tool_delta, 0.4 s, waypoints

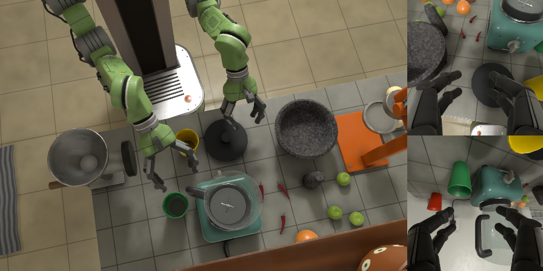R -69 905 150, 43 60 -68, 85 -2 52, 77, tips 18 -46 147, 18 46 146, -18 46 147, -18 -46 147. L 124 985 330, 19 80 -57, -95 0 -32, 50, tips 18 33 147, 18 -33 147, -18 -33 147, -18 33 146. Camera 2043, 0 96 27, 100 0 0

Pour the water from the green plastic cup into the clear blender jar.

R536483533506530505501t500500500i500500500m500500500r500500500 L496420471511501485501t500501500i500499500m500500500r500500500
